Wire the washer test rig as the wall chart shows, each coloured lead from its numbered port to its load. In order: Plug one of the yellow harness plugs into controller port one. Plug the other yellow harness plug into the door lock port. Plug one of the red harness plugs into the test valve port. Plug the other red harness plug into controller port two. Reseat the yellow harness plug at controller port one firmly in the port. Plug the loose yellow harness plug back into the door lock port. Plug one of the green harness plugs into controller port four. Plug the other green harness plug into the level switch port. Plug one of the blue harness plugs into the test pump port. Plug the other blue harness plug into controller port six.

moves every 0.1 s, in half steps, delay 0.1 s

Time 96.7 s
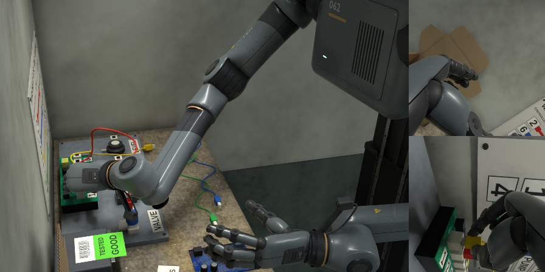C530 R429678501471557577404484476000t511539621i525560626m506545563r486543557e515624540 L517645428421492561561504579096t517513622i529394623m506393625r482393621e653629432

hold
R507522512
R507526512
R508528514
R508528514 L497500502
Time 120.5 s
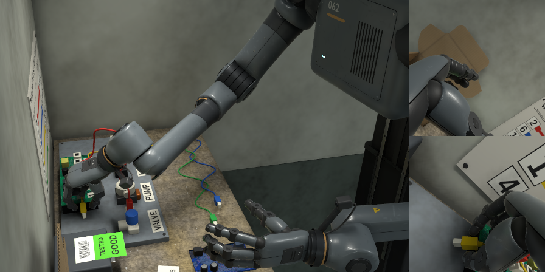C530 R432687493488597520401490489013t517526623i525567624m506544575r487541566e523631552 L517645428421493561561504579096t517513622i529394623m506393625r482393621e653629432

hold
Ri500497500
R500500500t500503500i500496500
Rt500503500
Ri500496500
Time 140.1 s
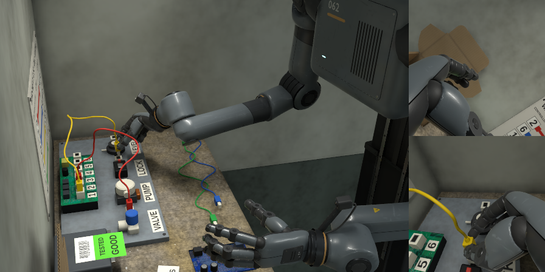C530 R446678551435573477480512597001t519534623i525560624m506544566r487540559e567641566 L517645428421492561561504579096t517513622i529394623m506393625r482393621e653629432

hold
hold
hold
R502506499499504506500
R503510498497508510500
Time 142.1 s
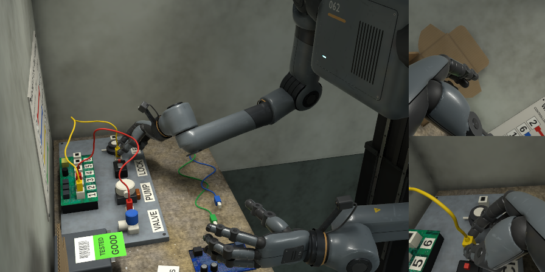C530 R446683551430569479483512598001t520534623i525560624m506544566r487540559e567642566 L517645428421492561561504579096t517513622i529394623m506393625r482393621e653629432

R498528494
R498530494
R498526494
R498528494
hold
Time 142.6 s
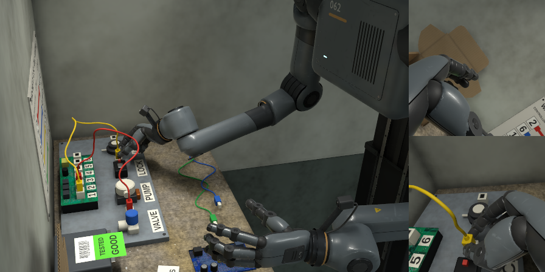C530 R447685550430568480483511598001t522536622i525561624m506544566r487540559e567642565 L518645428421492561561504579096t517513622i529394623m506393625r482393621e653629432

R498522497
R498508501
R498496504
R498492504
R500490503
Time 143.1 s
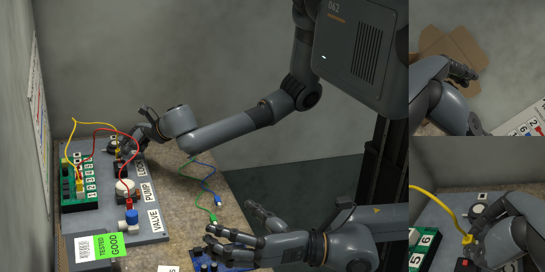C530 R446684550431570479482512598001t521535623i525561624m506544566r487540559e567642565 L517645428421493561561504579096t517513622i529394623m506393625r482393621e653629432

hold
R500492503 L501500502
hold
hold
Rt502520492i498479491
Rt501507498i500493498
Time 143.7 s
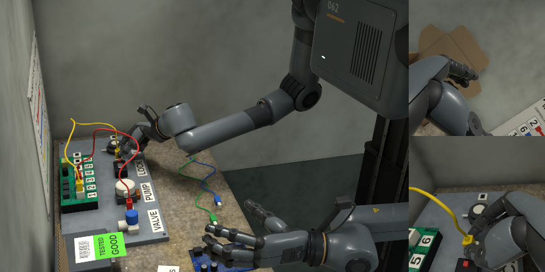C530 R446684551432570479483513598001t520535623i525561624m506544566r487540559e567642565 L517645428421493561561504579096t517513622i529394623m506393625r482393621e653629432

Rt500499500i500501500
Rt501499500i500501500
Rt501499500i500502500
R502500499t501499500i500502500 L502500499
Rt501498500i500503500
Rt501498499i500502500
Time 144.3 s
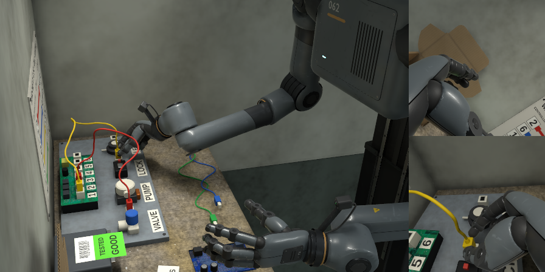C530 R446683551431569479483512598006t520532623i525564625m506544566r487540559e567642565 L517645428421493561561504579096t517513622i529394623m506393625r482393621e653629432

Ri500500499
Rt498497500i500501500m500500504r500500504
Rt497497501m500500506r500500505
Rt497497501m500500506r500499506
R501498502m500500505r500500505
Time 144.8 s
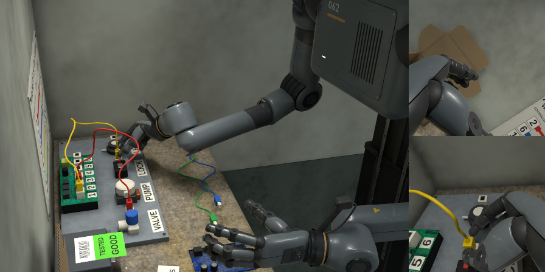C530 R446683551431570479483512598010t518528623i525565624m506544570r487540562e567642565 L517645428421492561561504579096t517513622i529394623m506393625r482393621e653629432

R511486504502500499500
R522474508506498498500m500500502e519494518
R530468515514490492500
R532470521522484485500m500500501
R530476522526482484500
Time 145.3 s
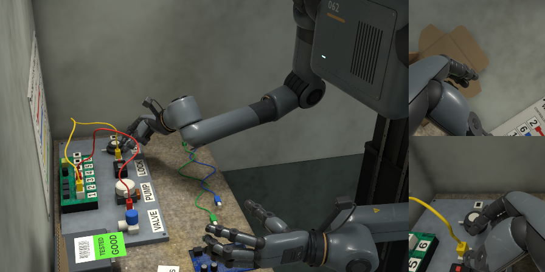C530 R452678553436574481478506597011t517527623i525566625m506544574r487540566e572640571 L517645428421492561561504579096t517513622i529394623m506393625r482393621e653629432

R526480520526480484500
R523484520526480484500
R523490520528482483500
R525494521528482483500e504482537
R523496520528482483500e503482539
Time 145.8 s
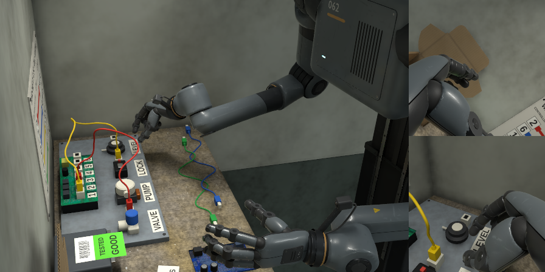C530 R459674560450586492460485591011t517527623i525566625m506544575r487540566e575636580 L517645428421492561561504579096t517513622i529394623m506393625r482393621e653629432

R522496518526482484500
R521496519525482483500
R521498519526480482500
R522500518528480483500
R523502520526482484500
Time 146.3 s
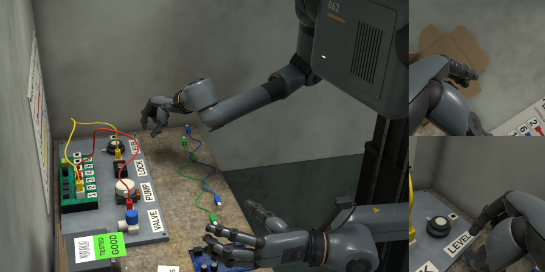C530 R466673566465593508441471575011t517527623i525566625m506544575r487540566e576631589 L517645428421492561561504579096t517513622i529394623m506393625r482393621e653629432

R522502521526482484500
R521502519528482483500e498476532
R521502517528482483500
R521502517528482483500
R522504518526482482500
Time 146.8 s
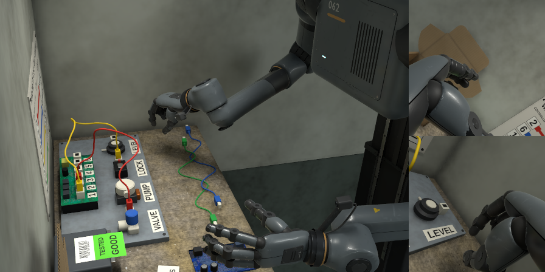C530 R473674572476593528424464555011t517527623i525566625m506544575r487540566e576625597 L517645428421492561561504579096t517513622i529394623m506393625r482393621e653629432

R523504520525482483500
R522506518526480484500
R522508518528480483500
R522510518528482483500e494474525
R525512518526482484500e494472525
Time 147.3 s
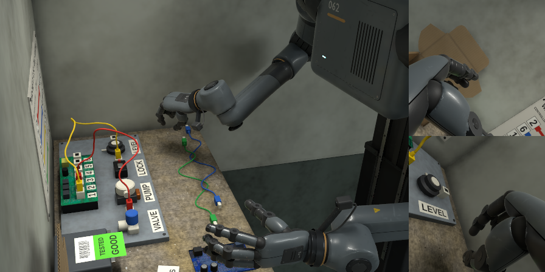C530 R479675578483586548411466530011t517527623i525566625m506544575r487540566e575618604 L517645428421492561561504579096t517513622i529394623m506393625r482393621e653629432

R525516518525482483500
R525524518526482482500
R527530517528482483500
R524532514524484486500
R520530512518486488500
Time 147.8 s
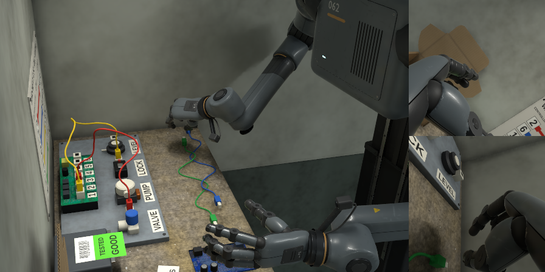C530 R486681583486574566403476506011t517527623i525566625m506544575r487540566e574613608 L517645428421493561561504579096t517513622i529394623m506393625r482393621e653629432

R511518507509492493500
R504506502503498498500
hold
hold
R500500500
hold
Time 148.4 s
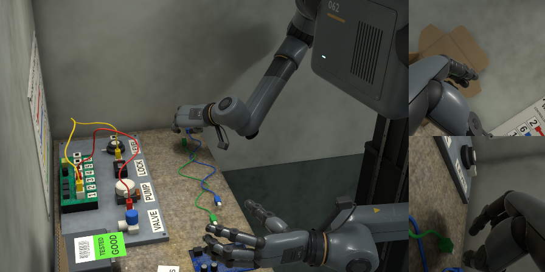C530 R488684585485570570402480500011t517527623i525566625m506544575r487540566e574613608 L517645428421493561561504579096t517513622i529394623m506393625r482393621e653629432

R502502499
hold
hold
hold
Re511506494
R499500498e534520478
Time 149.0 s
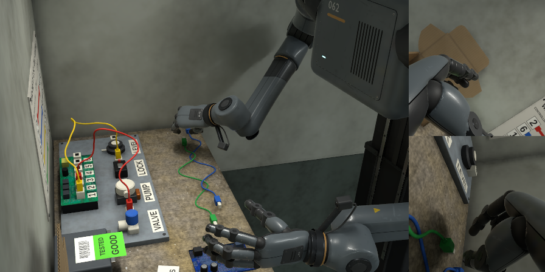C530 R488685584485570570402480500011t517527623i525566625m506544575r487540566e575613608 L517645428421493561561504579096t517513622i529394623m506393625r482393621e653629432

Re553532463
R502500499e556534455
Re555532451
Re552530446
Re548530441
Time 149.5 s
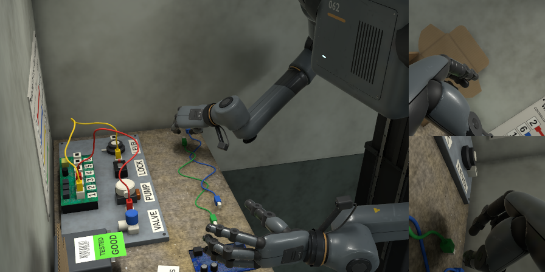C530 R488684584486570570402480500011t517527623i525566625m506544575r487540566e590622595 L517645428421492561561504579096t517513622i529394623m506393625r482393621e653629432

Re545528438
Re542526434
R502500499e535522431
Re524514453
hold
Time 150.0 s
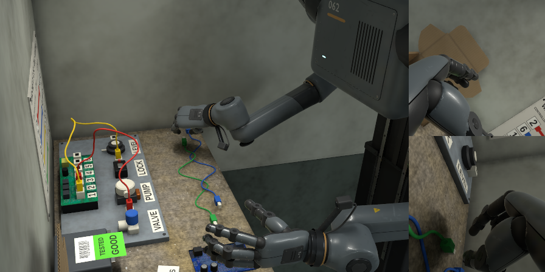C530 R488684584485570570402480500011t517527623i525566625m506544575r487540566e600629579 L517645428421492561561504579096t517513622i529394623m506393625r482393621e653629432

hold
hold
hold
R500514500498500497500
R500528503496502498500
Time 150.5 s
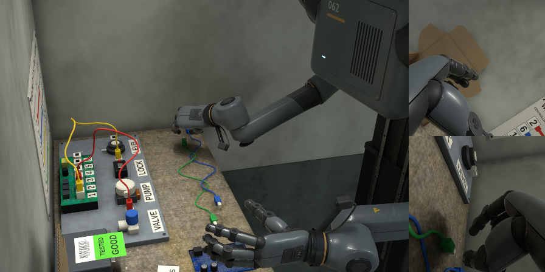C530 R488686584486570570402481500011t517527623i525566625m506544575r487540566e599629578 L517645428421492561561504579096t517513622i529394623m506393625r482393621e653629432

R498532504497502500500
R498530504499502498500
R498526504
R500520503
R501512502
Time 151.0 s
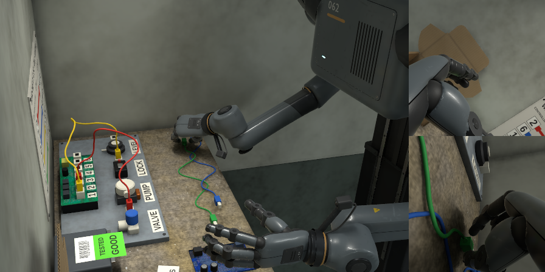C530 R488694586488571569402481502011t517527623i525566625m506544575r487540566e597631577 L517645428421493561561504579096t517513622i529394623m506393625r482393621e653629432

hold
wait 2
Rt500504500i500496500
hold
hold
Rt500504500i500496500
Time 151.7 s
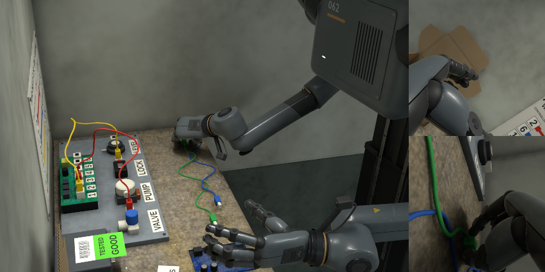C530 R488694586488571569402481502007t517530623i525563625m506544575r487540566e597631577 L517645428421493561561504579096t517513622i529394623m506393625r482393621e653629432

Ri500496500
Rt499503500
Ri500499500
Rt501510497i499491496m500500499r500500499
Rt503520492i499480491m500500497r500500497
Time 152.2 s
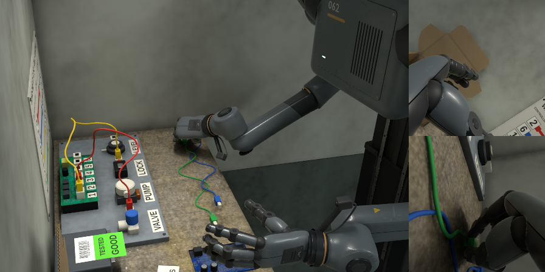C530 R488694586488571569402481502003t516533624i525560625m506544575r487540566e597631577 L517645428421492561561504579096t517513622i529394623m506393625r482393621e653629432

Rt504528488i498473486
Rm500500497r500500497
Rt506526489m500500497r500500497
Ri498474487m500500497
Rt509526489m500500497r500500497
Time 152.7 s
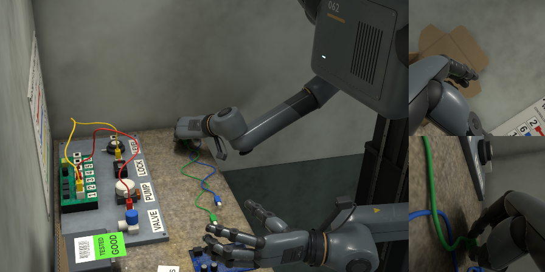C530 R488694586488571569402481502000t513536622i524557624m506544570r487540562e597631577 L517645428421493561561504579096t517513622i529394623m506393625r482393621e653629432

Rt510526489m500500497r500500497
Rt512526489m500500497
Rt515525489
hold
Rt513526488
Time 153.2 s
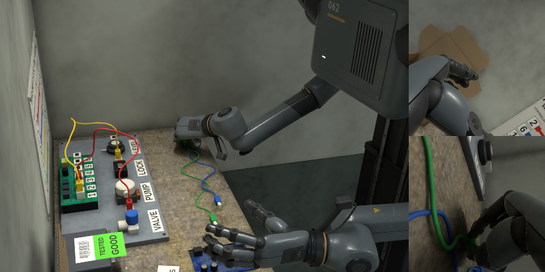C530 R488694586488571569402481502000t519534623i524557624m506544566r487540559e597631577 L517645428421492561561504579096t517513622i529394623m506393625r482393621e653629432

Rt510527488i498474486
Rt507527488
Rt504528488
hold
hold
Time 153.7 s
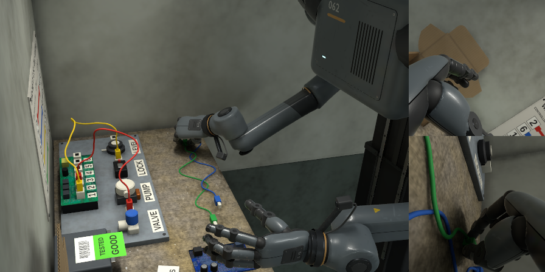C530 R488694586488571569402481502000t520534623i524558624m506544566r487540559e597631578 L517645428421492561561504579096t517513622i529394623m506393625r482393621e653629432

hold
R495480494489498499500
R486458486479496496500
R479450476473494496500
R471450467468492495500
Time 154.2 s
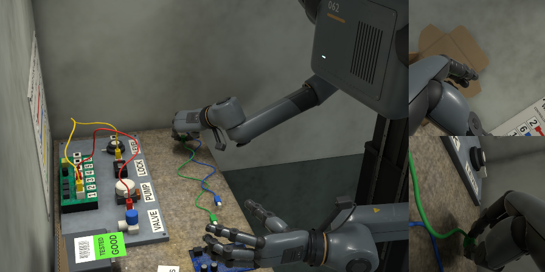C530 R485687582488580559401484501000t519534623i524558624m506544566r487540559e598630578 L517645428421492561561504579096t517513622i529394623m506393625r482393621e653629432

R467452462465492495500
R466456461465492492500e472498525
R465460459465492492500e464500529
R464464457465494495500e460504524
R465466459465494495500
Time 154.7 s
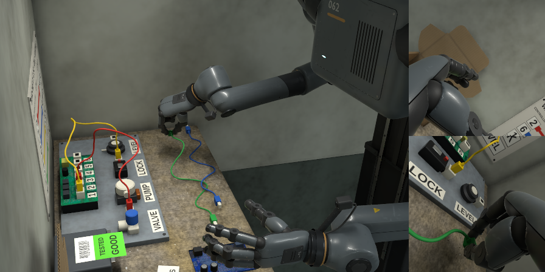C530 R476676570490595528400490498000t519534623i524558624m506544566r487540559e590630584 L517645428421493561561504579096t517513622i529394623m506393625r482393621e653629432

R462466459464492493500
R461468457464492493500
R462468459467492493500
R460470460467492493500
R459472461465492495500
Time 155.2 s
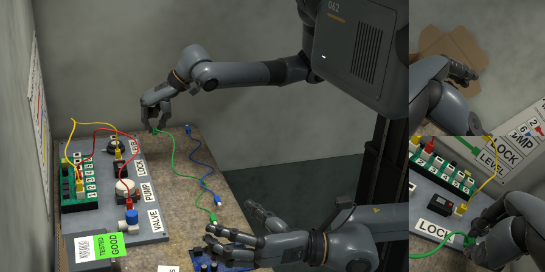C530 R466667557496600495400496492000t519534623i524558624m506544566r487540559e577631588 L517645428421493561561504579096t517513622i529394623m506393625r482393621e653629432

R458474460464494493500
R455476459464494493500
R450480463465492495500
R446484464465492495500
R439488465465492495500
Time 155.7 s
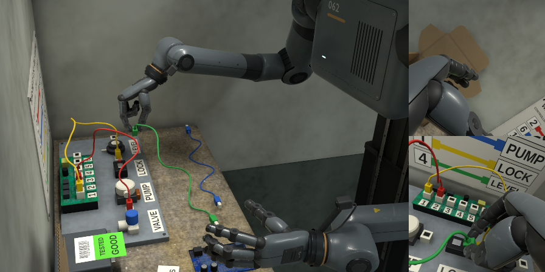C530 R453661544504593462401499486000t519534623i524558624m506544566r487540559e561632587 L517645428421493561561504579096t517513622i529394623m506393625r482393621e653629432

R433492467465492495500
R424498466467494493500
R417504466469494494500
R417508469478496497500
R420514474486498498500
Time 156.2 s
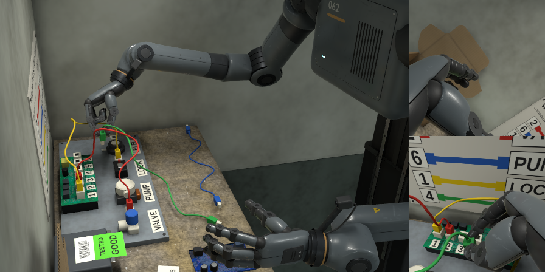C530 R432661534513577438402500479000t519534623i524558624m506544566r487540559e538631580 L517645428421493561561504579096t517513622i529394623m506393625r482393621e653629432

R434528478
R452542485497500500500
R473548491
R489544496
R497528500
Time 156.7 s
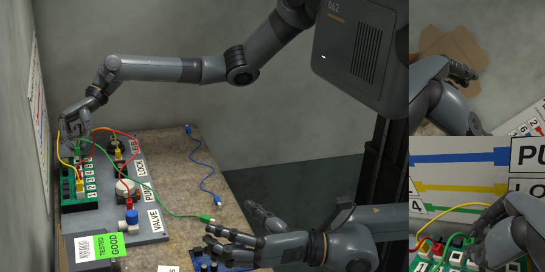C530 R420671530514575435402500478000t519534623i524558624m506544566r487540559e526628572 L517645428421493561561504579096t517513622i529394623m506393625r482393621e653629432

hold
hold
hold
hold
R500502500499508496500
R502504499500514490500
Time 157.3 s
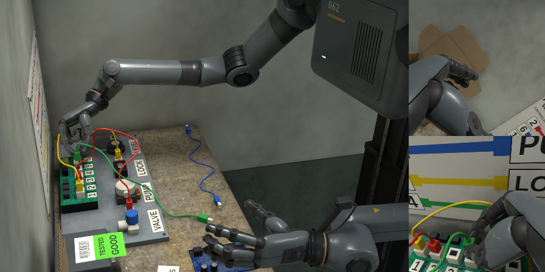C530 R420672530514575435402500479000t519534623i524558624m506544566r487540559e526628572 L517645428421493561561504579096t517513622i529394623m506393625r482393621e653629432

R500506497498514488500
R500506497498514488500
R500508500499510493500
R500510500
R500510500
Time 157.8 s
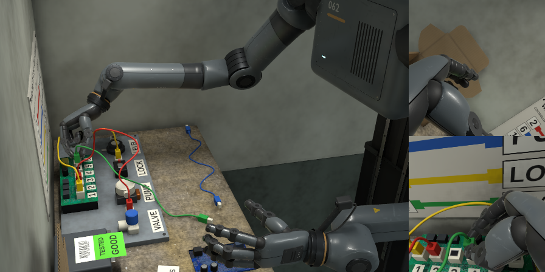C530 R420674530513573433401508491000t519534623i524558624m506544566r487540559e528630571 L517645428421493561561504579096t517513622i529394623m506393625r482393621e653629432

R500510500
R500510500
R500510500
R500510500
R500512500
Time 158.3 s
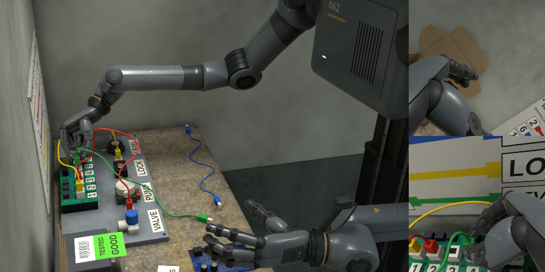C530 R420676530512573433401508491000t520534623i524558624m506544566r487540559e527629570 L517645428421492561561504579096t517513622i529394623m506393625r482393621e653629432

hold
hold
hold
R502512499
R504518499
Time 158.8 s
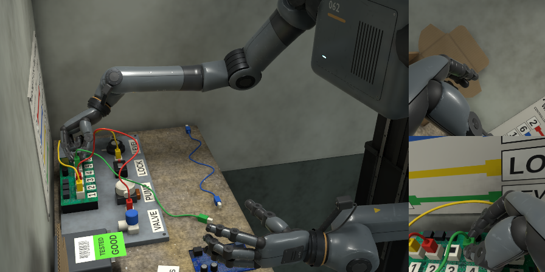C530 R420677530512573433401508491000t520534623i524558624m506544566r487540559e527629570 L517645428421492561561504579096t517513622i529394623m506393625r482393621e653629432

R504522499
R504528499
R507530499
R509534498
R506530498
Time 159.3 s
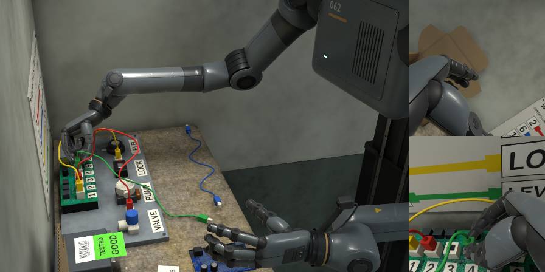C530 R421678530511573432401507491000t520534623i524558624m506544566r487540559e527630569 L517645428421492561561504579096t517513622i529394623m506393625r482393621e653629432

R509532498502498496500
hold
R506528498
R502514499
R499500498
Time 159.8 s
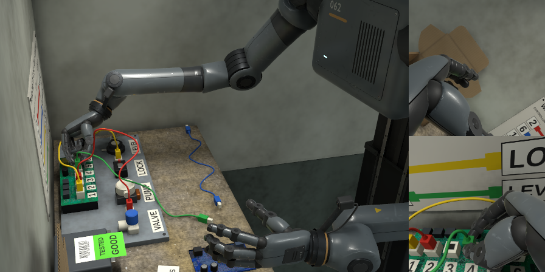C530 R421679530512573432401507490000t521535623i525558624m506544566r487540559e527629569 L518645428421492561561504579096t517513622i529394623m506393625r482393621e653629432

R497496500
R499494498
hold
hold
Rt498504499i499493497m500500509r500500507
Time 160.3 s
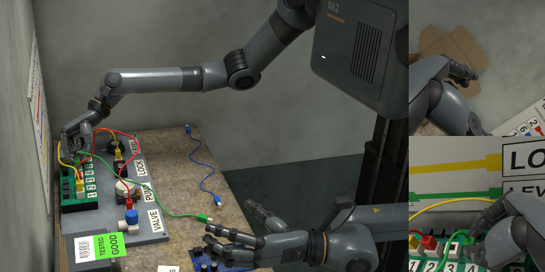C530 R421678530513573433401509490000t520535623i524558624m506544566r487540559e527630570 L517645428421493561561504579096t517513622i529394623m506393625r482393621e653629432

Rt496490501i501510501
R500496500t496489501i501511501m500500507r500500507
Rt497490500i501512501
Rt499496500i500504500
Rt501501500i500499500
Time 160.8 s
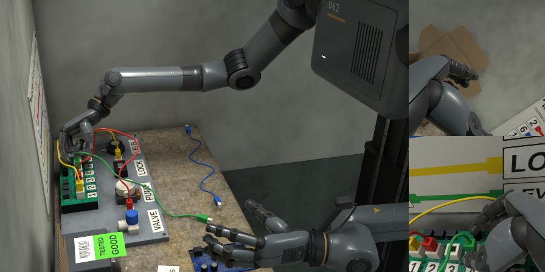C530 R420677529513573433401509490016t515524624i526569625m506544574r487540567e527629570 L517645428421492561561504579096t517513622i529394623m506393625r482393621e653629432

Ri500497500
hold
R500498503
R499486508t500501500
R498470517
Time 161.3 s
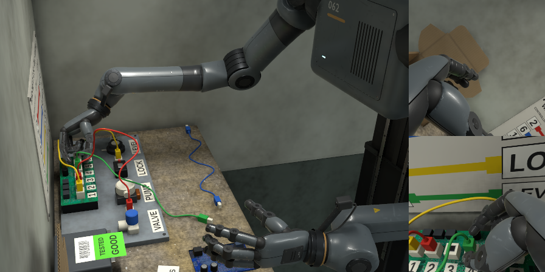C530 R420676530513573433401509490013t517526624i525566625m506544574r487540567e527629570 L517645428421492561561504579096t517513622i529394623m506393625r482393621e653629432

R506450521
R518434516500498500500
R547442514500492500500
R572458514500486500500
R588474514500482500500
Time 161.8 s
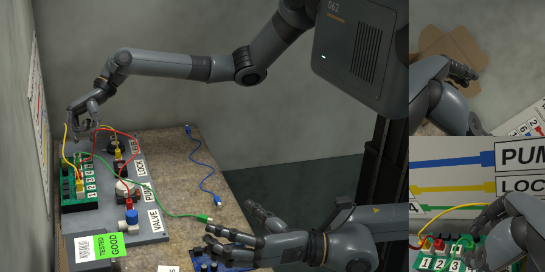C530 R430662535516574434401508485012t517526624i525566625m506544574r487540567e536630579 L517645428421492561561504579096t517513622i529394623m506393625r482393621e653629432

R594482515500482500500
R597490512502480499500
R597494507502478499500
R597500497500476500500
R597506484500474500500
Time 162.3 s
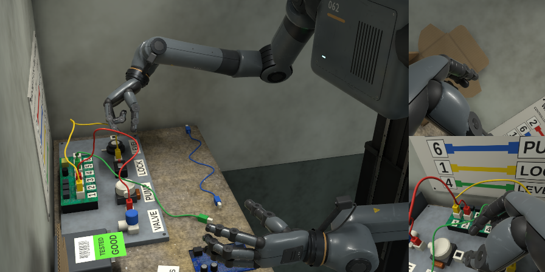C530 R457660538527575440406508467012t517526624i525566625m506544574r487540567e555631588 L517645428421492561561504579096t517513622i529394623m506393625r482393621e653629432

R593516469503470500500
R585526456503468500500
R574534441502470499500
R565538433502470499500
R556540430503470500500
